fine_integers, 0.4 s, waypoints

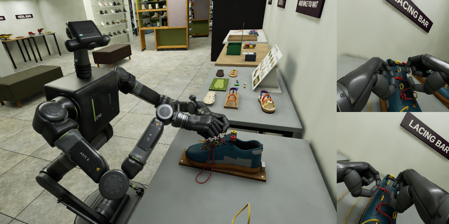R 610 5 138, 58 14 -80, 81 -4 58, 5, tips 18 33 107, 18 62 108, 6 43 74, -10 40 66, -22 39 60. L 617 44 121, 20 -91 -36, -94 -7 -34, 0, tips 17 -38 106, 19 -53 108, 6 -45 63, -10 -42 56, -22 -42 51. Base. Camera 668 -660 607, -31 82 -47, 94 32 -6
61010,502,13821,19065,19148,7639,464,1753,3274,10660,1814,6154,10765,605,4322,7416,-1008,4038,6594,-2159,3872,5961,61734,4443,12050,14414,-16975,13502,0,1723,-3796,10572,1913,-5263,10751,629,-4460,6296,-1043,-4250,5599,-2184,-4162,5077,0,0,0

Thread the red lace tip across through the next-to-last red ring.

60630,-2515,15642,19545,20916,10197,463,1739,3238,10644,1810,6145,10756,601,4332,7438,-1011,4059,6617,-2129,3939,5885,61284,11236,15167,14459,-19464,12875,0,1875,-4006,10468,1962,-4918,10605,630,-4457,6442,-1043,-4250,5699,-2112,-4078,5159,-7,-1,1
